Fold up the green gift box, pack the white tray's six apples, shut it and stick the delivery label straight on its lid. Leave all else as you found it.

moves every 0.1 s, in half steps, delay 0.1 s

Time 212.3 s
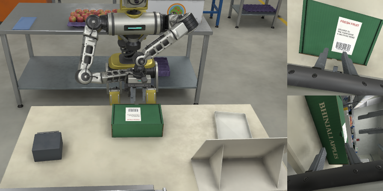C535 R493748598505521402502402479050e424727624 L508728575500598481400499495046e566638615

L608480500499500499509e597500539
L608480500
L603480498497498500505e587508548
L585484499e570512542
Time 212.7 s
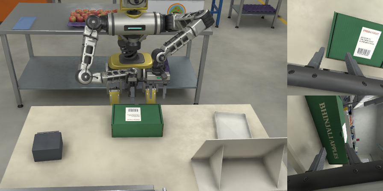C535 R493748598505521402502402479050e424727624 L531724575501598480400500495060e586638624

L561490499e551516532
L533496500e526512517
L510498499
hold
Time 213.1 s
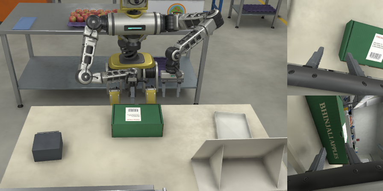C535 R493748598505521402502402479050e424727624 L542722575501598479400499494060e593640629

hold
hold
hold
hold
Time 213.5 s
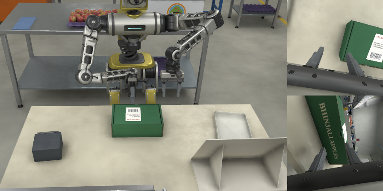C535 R493748598505521402502402479050e424727624 L542722575501598479400500494060e593640629

hold
hold
hold
hold
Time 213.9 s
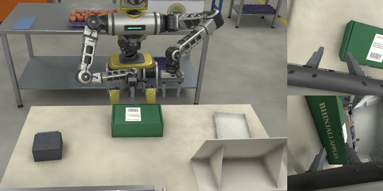C535 R493748598505521402502402479050e424727624 L542722575501598479400500494060e593640629

hold
hold
hold
hold
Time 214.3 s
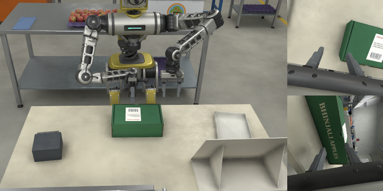C535 R493748598505521402502402479050e424727624 L542722575501598479400500494060e593640629

done
